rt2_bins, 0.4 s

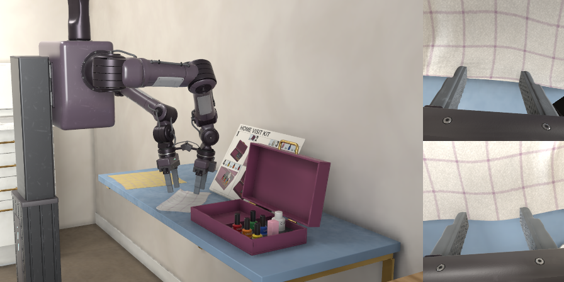R 498 10 57, -12 13 -98, 71 71 0, 62. L 424 82 55, 12 -12 -99, -71 -71 0, 63. Base. Camera -488 -1787 607, 49 85 -18, 87 -50 0

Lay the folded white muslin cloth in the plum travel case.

0 123 132 107 126 128 126 112 128 128 107 127 127 126 110 128 128 128
